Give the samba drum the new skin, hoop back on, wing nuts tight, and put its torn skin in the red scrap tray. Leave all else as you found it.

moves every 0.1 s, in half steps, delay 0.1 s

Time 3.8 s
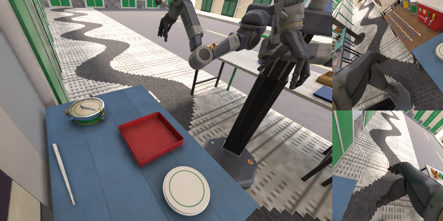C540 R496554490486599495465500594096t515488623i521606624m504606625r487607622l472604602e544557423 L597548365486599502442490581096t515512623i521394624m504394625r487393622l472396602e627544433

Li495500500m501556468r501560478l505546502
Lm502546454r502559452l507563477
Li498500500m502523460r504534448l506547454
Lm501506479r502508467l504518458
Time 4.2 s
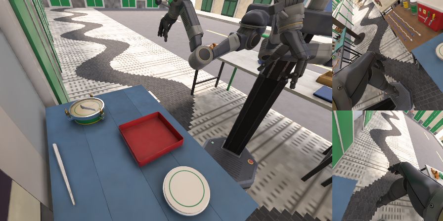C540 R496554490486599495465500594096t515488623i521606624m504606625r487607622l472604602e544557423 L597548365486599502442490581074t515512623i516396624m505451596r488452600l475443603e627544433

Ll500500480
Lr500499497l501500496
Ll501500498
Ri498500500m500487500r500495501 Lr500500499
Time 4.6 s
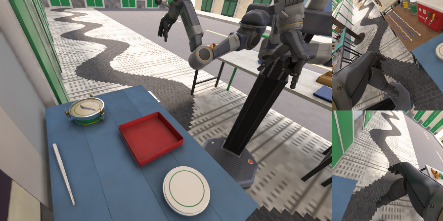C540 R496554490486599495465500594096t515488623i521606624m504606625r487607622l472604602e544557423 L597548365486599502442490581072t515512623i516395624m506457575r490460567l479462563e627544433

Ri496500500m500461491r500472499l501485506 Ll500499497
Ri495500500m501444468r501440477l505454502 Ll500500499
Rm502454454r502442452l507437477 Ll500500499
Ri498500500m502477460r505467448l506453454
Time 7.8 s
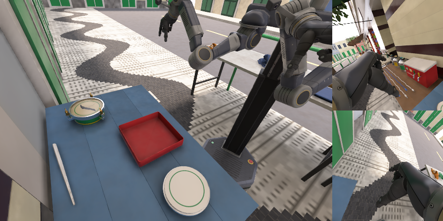C540 R496554490486599495465500594072t515488623i516605624m506543575r490540566l479539560e544557423 L587526328479574436478560577072t515512623i515394624m506457575r490460566l479461560e632570376

L477570489487524462500e555530439
L480590490489524459500e561530442
L486608489492524455500e566530447
L493624490498524453500e568528452
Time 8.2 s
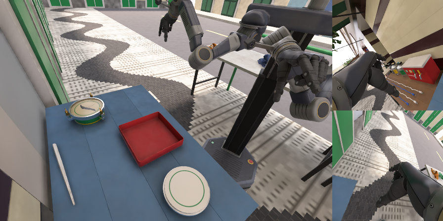C540 R496554490486599495465500594072t515488623i516605624m506543575r490540566l479539560e544557423 L582544325491571430511570570072t515512623i515394624m506457575r490460566l479461560e644577362

L503642492502526448500e573528457
L511656495506532442500e580530463
L519662498508542437500e588532470
L523650498507552439500e594532478
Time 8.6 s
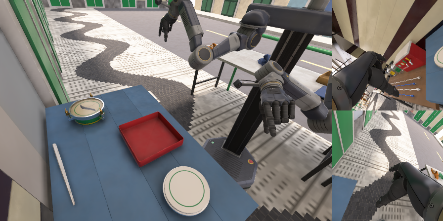C540 R496554490486599495465500594072t515488623i516605624m506543575r490540566l479539560e544557423 L583577323506573432554555564072t515512623i515394624m506457575r490460566l479461560e661583353

L524622495505556449500e595530486
L526588490504552467500e591526492
L531562486508542483500
L540546481510530493500
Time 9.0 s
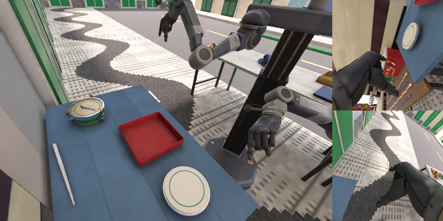C540 R496554490486599495465500594072t515488623i516605624m506543575r490540566l479539560e544557423 L588602322504573432588529536072t515512623i515394624m506457575r490460566l479461560e682590349

L548538480513520500500e582516510
L554536483517512508500e577512514
L554532488519506511500e574512521
L552526493519502511500e565512525
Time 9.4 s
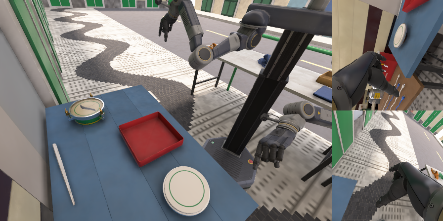C540 R496554490486599495465500594072t515488623i516605624m506543575r490540566l479539560e544557423 L598611318493580440592528526072t515512623i515394624m506457575r490460566l479461560e700594351

L549520497518502514500e560510529
L545514501517502517500
L541506503517500517500
L537502504515498517500
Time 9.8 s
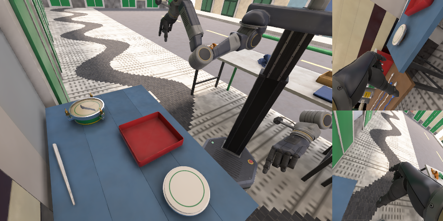C540 R496554490486599495465500594072t515488623i516605624m506543575r490540566l479539560e544557423 L607615318483586451589534529072t515512623i515394624m506457575r490460566l479461560e714597358

L533496504513498518500
L529492504511498519500
L528488502509498520500e530508535
L524484504509498520500e526508536
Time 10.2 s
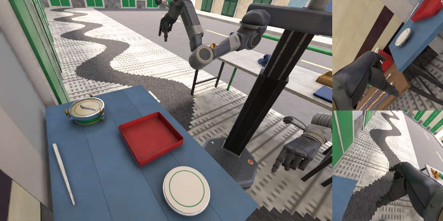C540 R496554490486599495465500594072t515488623i516605624m506543575r490540566l479539560e544557423 L613614319471586459583544534072t515512623i515394624m506457575r490460566l479461560e723599366

L521482503509496520500e521506534
L521480501507496519500e517506532
L519480502504496518500e515506528
L518480500503496516500e512506525
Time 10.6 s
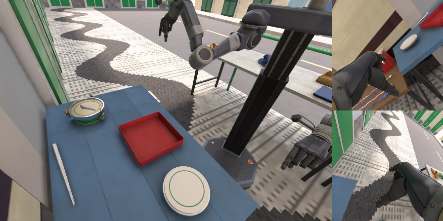C540 R496554490486599495465500594072t515488623i516605624m506543575r490540566l479539560e544557423 L617610319460584463575554539072t515512623i515394624m506457575r490460566l479461560e728600374

L515480499503496516500e509504524
L515482499504496514500e506504522
L513482500503496512500e504504518
L511484499501498511500e504502514
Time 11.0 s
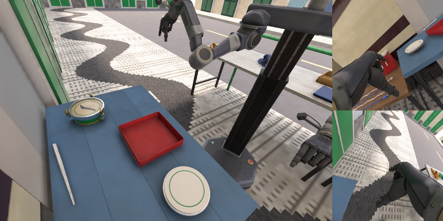C540 R496554490486599495465500594072t515488623i516605624m506543575r490540566l479539560e544557423 L620606319452580464567560543072t515512623i515394624m506457575r490460566l479461560e731602380

L509488500500498509500
L508490498
L506494499502498504500
hold
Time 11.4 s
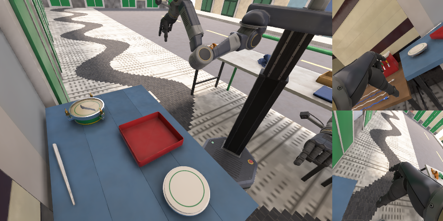C540 R496554490486599495465500594072t515488623i516605624m506543575r490540566l479539560e544557423 L621603319448577463563564544072t515512623i515394624m506457575r490460566l479461560e731602383

L503498501
hold
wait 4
L504500503
hold
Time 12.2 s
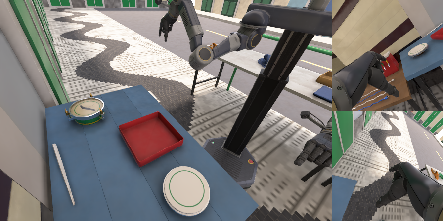C540 R496554490486599495465500594072t515488623i516605624m506543575r490540566l479539560e544557423 L621603319447577463563564544072t515512623i515394624m506457575r490460566l479461560e731602383

L504498503
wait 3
R504496503503500501500
R503492507505498502500
R503488512510498502500
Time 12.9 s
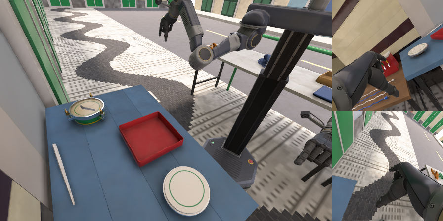C540 R496553490486599496465499594072t515488623i516605624m506543575r490540566l479539560e544557423 L621603319447577463563564544072t515512623i515394624m506457575r490460566l479461560e732602384

R503482516516498501500e499518512
R504474518522496501500e499522516
R505470520527494501500e500526518
R506464522531492501500e500530520
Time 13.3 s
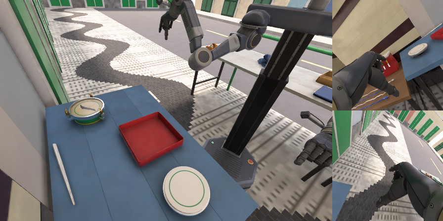C540 R496550493485599507463488592072t515488623i516605624m506543575r490540566l479539560e544560425 L621603319447577463563564544072t515512623i515394624m506457575r490460566l479461560e732602384

R505458520536490501500e502534523
R503452516540490501500e504536527
R502450510546488498500e506540531
R503448501549486497500e508542532
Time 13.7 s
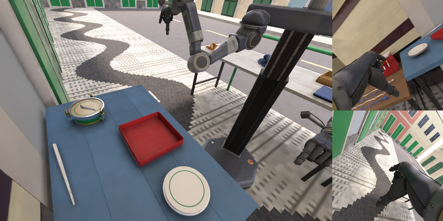C540 R496541499484593532457464583072t515488623i515606624m506543575r490540566l479539560e544567431 L621603319447577463563564544072t515512623i515394624m506457575r490460566l479461560e732602384

R503444492553486495500e510544535
R500444482556486491500e513546536
R497446470559484490500e516546539
R496450458563480488500e521548541
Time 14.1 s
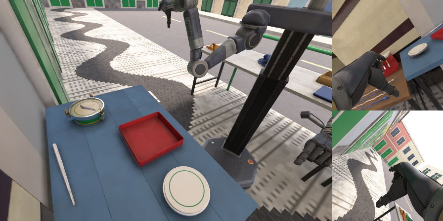C540 R496528498483574565447438557072t515488623i515606624m506543575r490540566l479539560e546577438 L621603319447577463563564544072t515512623i515394624m506457575r490460566l479461560e732602384

R495458443565478487500e525550544
R494468426566478485500e529550544
R491480411567478484500e533548542
R493492400567476484500e537546542
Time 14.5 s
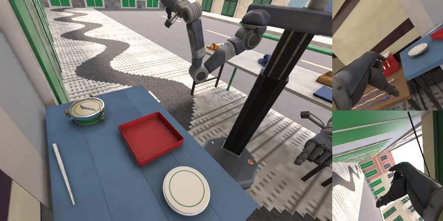C540 R494517486476537590433427513072t515488623i515606624m506543575r490540566l479539560e551587448 L621603319447577463563564544072t515512623i515394624m506457575r490460566l479461560e732602384

R496506389567474482500e539544541
R503522379565472483500e543542540
R510536371563468484500e548540537
R517548368560466483500e550536536
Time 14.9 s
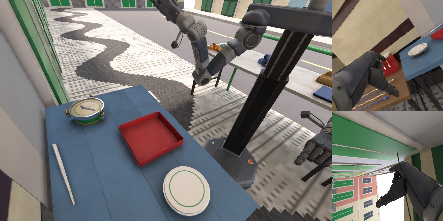C540 R492517461460494591427442464072t515488623i515606624m506543575r490540566l479539560e560597456 L621603319447577463563564544072t515512623i515394624m506457575r490460566l479461560e732602384

R524558363555462485500e548532532
R525572356542452485500e545526530
R522588346521436479500e533516529
R523600343497424470500e519506531
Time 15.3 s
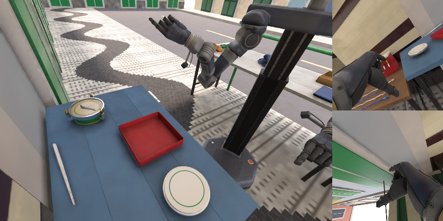C540 R495529429433467567439473425072t515488623i515606624m506543575r490540566l479539560e571604464 L622603319447577463563564544072t515512623i515394624m506457575r490460566l479461560e732602384

R528608352481422460500e506500531
R537610368474428455500e500498529
R551608383472434449500e498496529
R566604396471440443500e498494528
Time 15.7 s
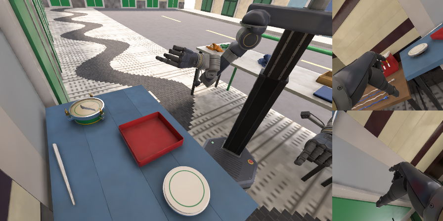C540 R500553395402493521482476405072t515488623i515606624m506543575r490540566l479539560e574605470 L622603319447577463563564544072t515512623i515394624m506457575r490460566l479461560e732602384

R577600411472446440500e499492525
R586592424476452439500e499492525
R591584440477458438500e498492523
R592574450480464439500e498494523
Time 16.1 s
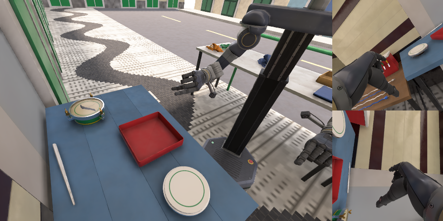C540 R517577372409535477507459409072t515488623i515606624m506543575r490540566l479539560e575605475 L622603319447577463563564544072t515512623i515394624m506457575r490460566l479461560e732602384

R590564462481470440500e499494521
R586554471484474443500e498494519
R581544480486478447500e499494516
R575536485488482450500
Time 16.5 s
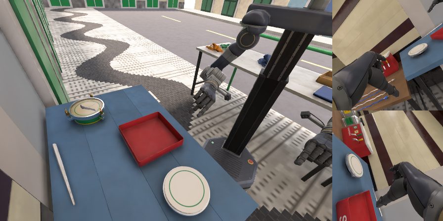C540 R538593361440564452505443418072t515488623i515606624m506543575r490540566l479539560e576604480 L622603319447577463563564544072t515512623i515394624m506457575r490460566l479461560e732602384

R568528490490484456500
R559522494493488461500
R549516497495490465500
R541512498495492471500
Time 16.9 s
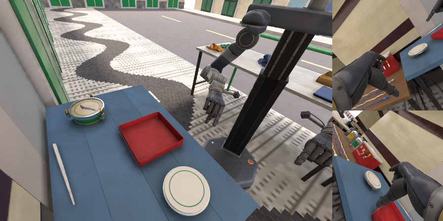C540 R554601358470575441494436423072t515488623i515606624m506543575r490540566l479539560e577603482 L622603319447577463563564544072t515512623i515394624m506457575r490460566l479461560e732602384

R530510499497494479500
R522504501498496486500
R512502501498498492500
R505500502498500496500
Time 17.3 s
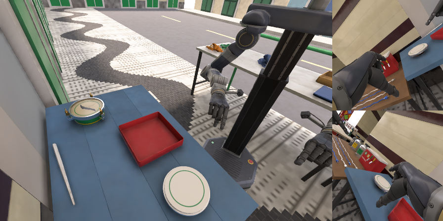C540 R562603357486577437486436424072t515488623i515606624m506543575r490540566l479539560e577603484 L622603319447577463563564544072t515512623i515394624m506457575r490460566l479461560e732602384

hold
R501498502
hold
hold
hold
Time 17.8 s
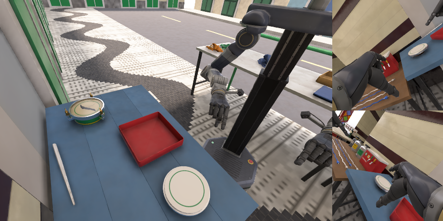C540 R562603357488577437485436425072t515488623i515606624m506543575r490540566l479539560e577603484 L622603319447577463563564544072t515512623i515394624m506457575r490460566l479461560e732602384

hold
R502498504
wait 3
B501499499
B505495497
B511489495
B517482492
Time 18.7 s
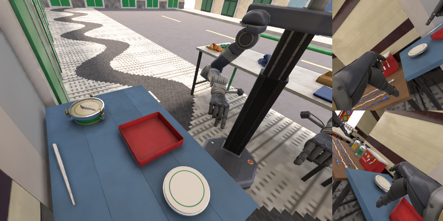C540 R562603358487577437485436425072t515488623i515606624m506543575r490540566l479539560e577603484 L621603319447577464563564544072t515512623i515394624m506457575r490460566l479461560e730602383

B522475488
B527470485
B531465483
B535461481
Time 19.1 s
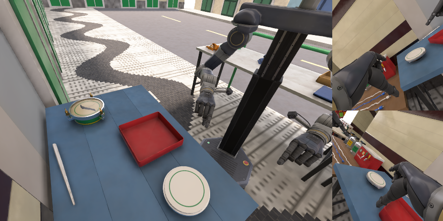C540 R545603359485577438482436425072t515488623i515606624m506543575r490540566l479539560e564603485 L602603318446577465564564542072t515512623i515394624m506457575r490460566l479461560e714602379

B539457479
B542454477
B544451476
B545449475
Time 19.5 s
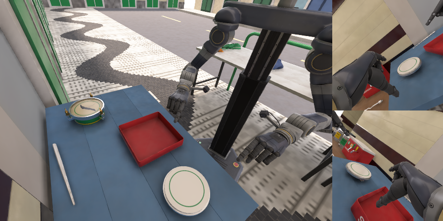C540 R514603363481577439478436427072t515488623i515606624m506543575r490540566l479539560e542603487 L569603319444577469567564538072t515512623i515394624m506457575r490460566l479461560e685602372

B546448475
B546448475
B545449475
B544451476
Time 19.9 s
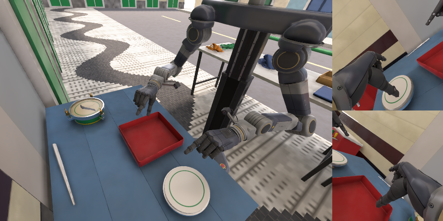C540 R478603370477577440472436429072t515488623i515606624m506543575r490540566l479539560e515603492 L529603322442577473570564532072t515512623i515394624m506457575r490460566l479461560e649602366

B542454477
B539457479
B536460481
B532465483
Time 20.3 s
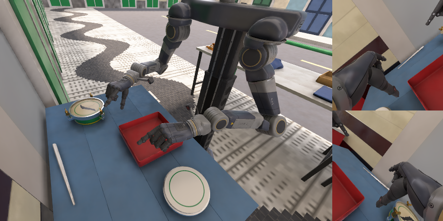C540 R448603379473577442467436431072t515488623i515606624m506543575r490540566l479539560e491603499 L497603327440577477572564528072t515512623i515394624m506457575r490460566l479461560e616602363

L504498500 B527470485
B522475488
B517481491
B512488493
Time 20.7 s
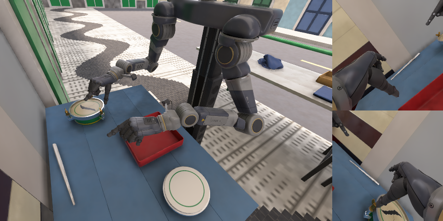C540 R423603387470577443464436432072t515488623i515606624m506543575r490540566l479539560e475603504 L469603333439577480573564524072t515512623i515394624m506457575r490460566l479461560e594602363

B506494496
hold
hold
hold
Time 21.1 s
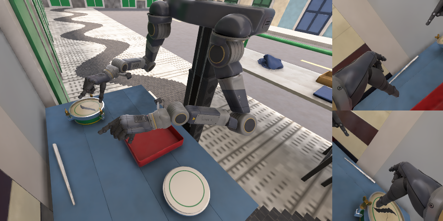C540 R418603389469577444463436433072t515488623i515606624m506543575r490540566l479539560e472603505 L463603335439577481573564523072t515512623i515394624m506457575r490460566l479461560e588602363

hold
hold
hold
hold
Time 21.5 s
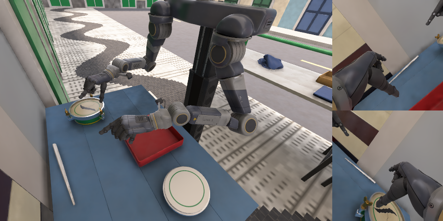C540 R419603389469577444463436433072t515488623i515606624m506543575r490540566l479539560e472603505 L463603334439577481573564523072t515512623i515394624m506457575r490460566l479461560e588602362

hold
hold
R501490502e499490498 L501490502e499490498
R501478502e499478498 L501478502e499478498
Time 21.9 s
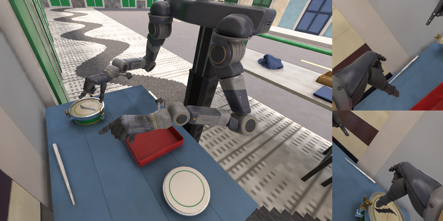C540 R419603389469577444463436433072t515488623i515606624m506543575r490540566l479539560e471603505 L463603335439577481573564523072t515512623i515394624m506457575r490460566l479461560e588602362

R503476501e499476498 L501476502e500476500
R503486501e500486500 L503486501e500486500
hold
hold
